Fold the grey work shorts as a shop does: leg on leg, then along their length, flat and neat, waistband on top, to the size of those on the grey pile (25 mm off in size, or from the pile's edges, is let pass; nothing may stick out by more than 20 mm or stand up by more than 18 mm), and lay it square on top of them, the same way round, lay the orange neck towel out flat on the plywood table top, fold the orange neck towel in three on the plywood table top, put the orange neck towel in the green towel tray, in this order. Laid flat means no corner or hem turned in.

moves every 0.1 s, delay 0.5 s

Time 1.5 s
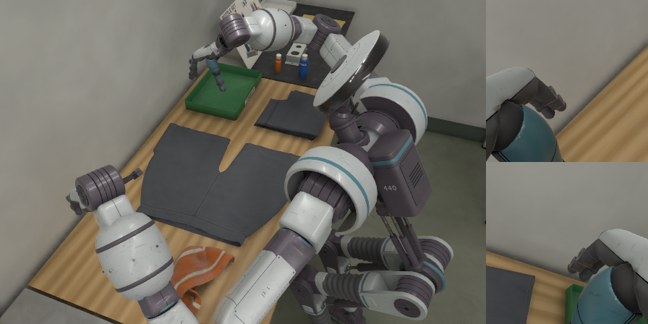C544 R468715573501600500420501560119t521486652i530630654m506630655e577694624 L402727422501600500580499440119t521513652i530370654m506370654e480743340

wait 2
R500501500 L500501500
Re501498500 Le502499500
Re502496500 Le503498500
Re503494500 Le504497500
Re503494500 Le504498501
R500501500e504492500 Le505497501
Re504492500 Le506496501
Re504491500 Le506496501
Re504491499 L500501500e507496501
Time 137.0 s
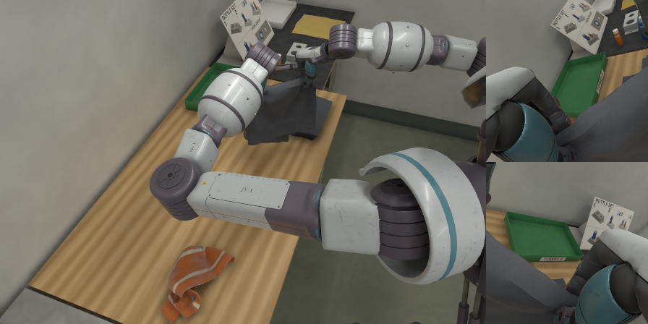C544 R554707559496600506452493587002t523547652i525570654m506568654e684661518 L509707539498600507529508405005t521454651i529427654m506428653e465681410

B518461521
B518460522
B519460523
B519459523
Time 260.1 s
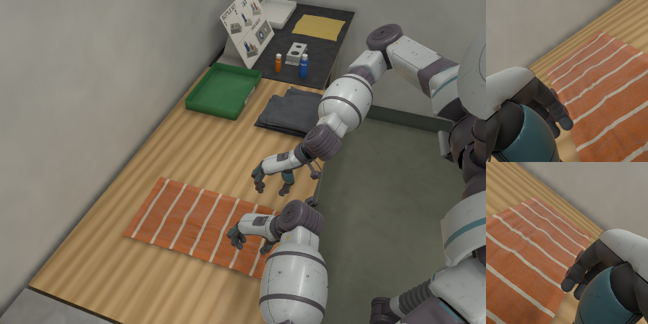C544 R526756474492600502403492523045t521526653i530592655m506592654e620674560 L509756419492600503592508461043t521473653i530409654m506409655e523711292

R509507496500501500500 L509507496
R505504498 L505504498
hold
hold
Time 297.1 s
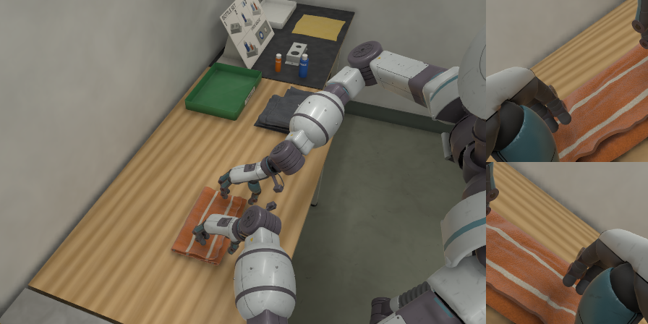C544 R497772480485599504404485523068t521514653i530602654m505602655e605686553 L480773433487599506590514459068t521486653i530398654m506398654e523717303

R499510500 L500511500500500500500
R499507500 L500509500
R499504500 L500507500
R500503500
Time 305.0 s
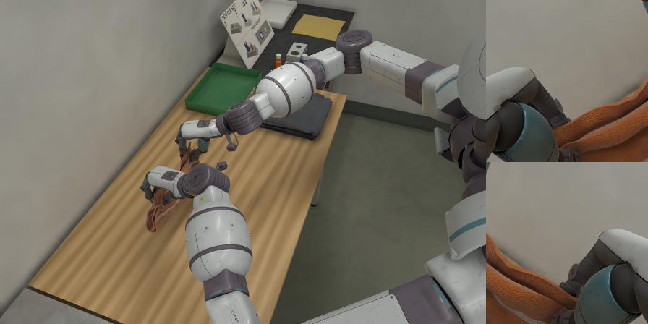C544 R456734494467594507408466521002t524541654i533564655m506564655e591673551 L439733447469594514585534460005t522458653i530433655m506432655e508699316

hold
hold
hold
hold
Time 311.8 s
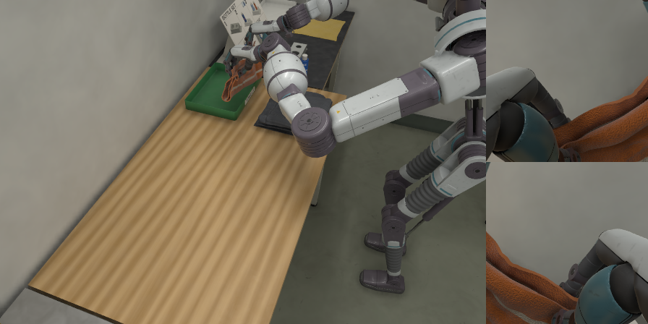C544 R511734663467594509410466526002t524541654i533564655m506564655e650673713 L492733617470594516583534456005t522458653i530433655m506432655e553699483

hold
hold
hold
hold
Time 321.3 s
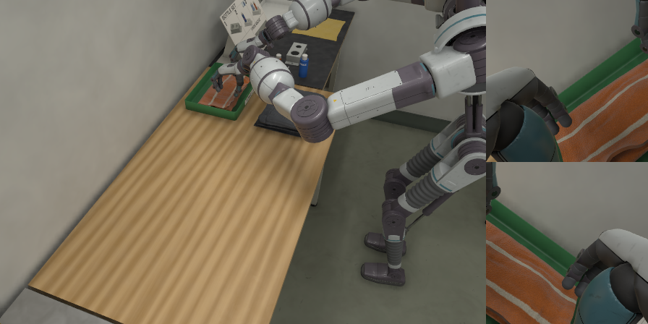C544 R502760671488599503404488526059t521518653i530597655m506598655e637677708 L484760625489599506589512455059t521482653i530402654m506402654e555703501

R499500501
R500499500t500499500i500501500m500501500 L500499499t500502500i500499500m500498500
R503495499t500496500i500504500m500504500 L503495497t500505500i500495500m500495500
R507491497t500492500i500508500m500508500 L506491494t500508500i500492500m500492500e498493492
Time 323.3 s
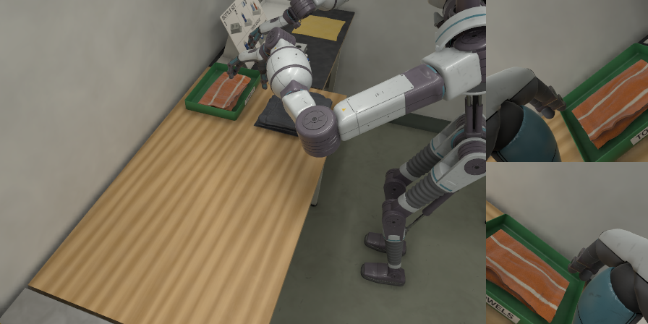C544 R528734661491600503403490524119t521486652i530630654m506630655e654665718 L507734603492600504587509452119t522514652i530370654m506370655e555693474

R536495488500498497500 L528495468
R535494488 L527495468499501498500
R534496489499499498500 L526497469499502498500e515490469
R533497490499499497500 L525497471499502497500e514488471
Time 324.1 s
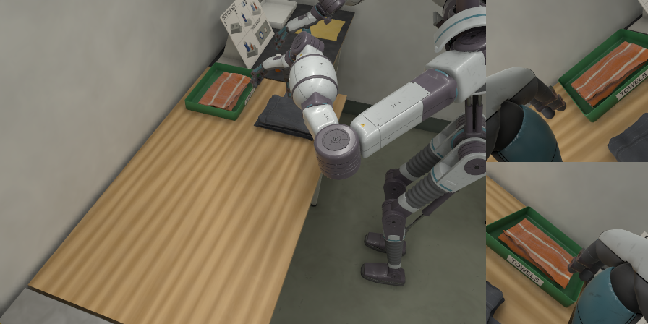C544 R557727651496600501402496521119t521486652i530629654m506630655e671661723 L530727577496600502586504448119t522514652i530370654m506370655e564688447

R517499494 L513499484
R514500496 L510500488
R508501497 L506501493
hold
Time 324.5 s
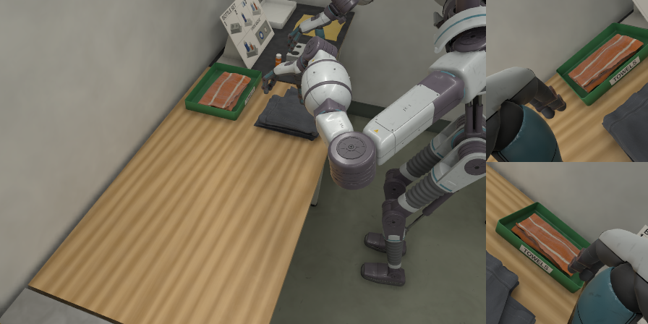C544 R572726647498600500402498520119t521486652i530629654m506630655e680660725 L541726565498600501584502446119t522514652i530370654m506370655e572684433

hold
hold
L500500500499500500500
hold
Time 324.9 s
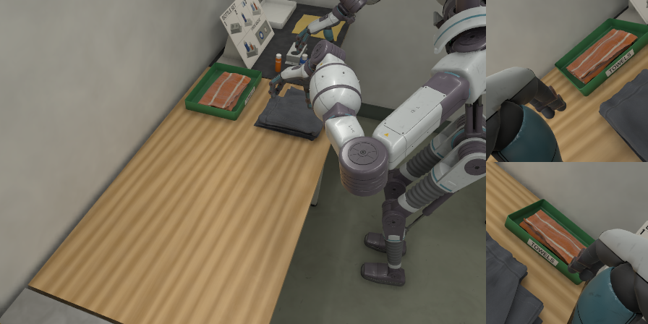C544 R579726645499600500402500519119t521486652i530629654m506630655e684659725 L546726559500600501584501446119t522514652i530370654m506370655e576682428

hold
hold
hold
hold
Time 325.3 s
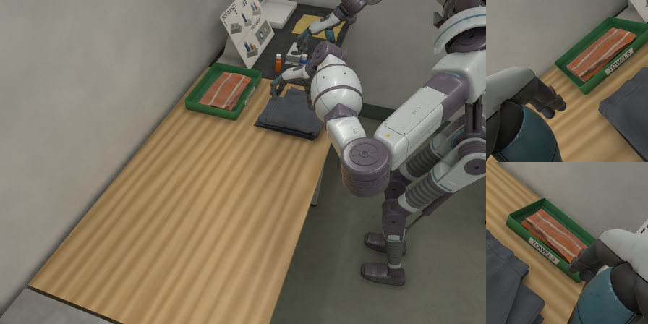C544 R579726645500600500402500519119t521486652i530629654m506630655e684659725 L546726558500600500584500446119t522514652i530370654m506370655e576682428

hold
hold
hold
hold
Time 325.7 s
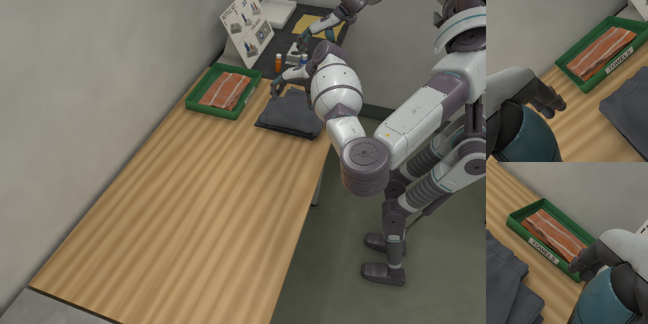C544 R579726645500600500402500519119t521486652i530629654m506630655e684659725 L546726558500600500584500446119t522514652i530370654m506370655e575682428

hold
hold
hold
hold
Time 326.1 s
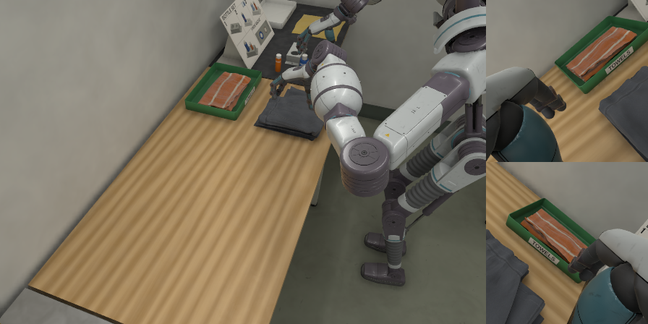C544 R579726645500600500402500519119t521486652i530629654m506630655e684659725 L546726558500600500584500446119t522514652i530370654m506370655e575682428

hold
hold
hold
hold
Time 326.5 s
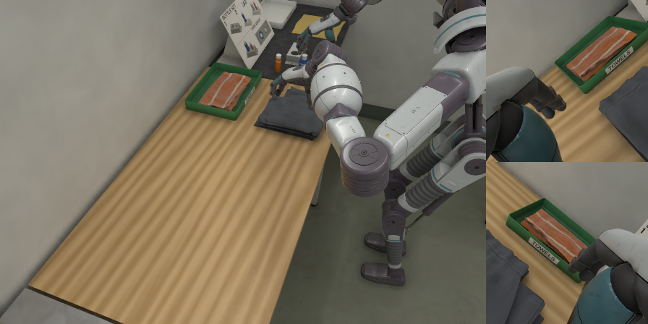C544 R579726645500600500402500519119t521486652i530629654m506630655e684659725 L546726558500600500584500446119t522514652i530370654m506370655e575682428

done
